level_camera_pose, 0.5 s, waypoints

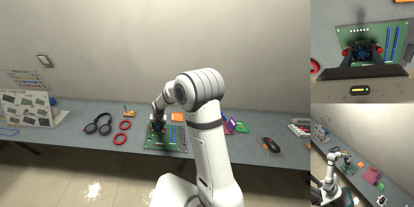R 21 657 448, 0 100 0, 99 0 -11, 58. Head 24 43. Camera 734, 0 68 73, 100 0 0
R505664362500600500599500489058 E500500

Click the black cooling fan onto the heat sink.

R505664362501600499599499489073
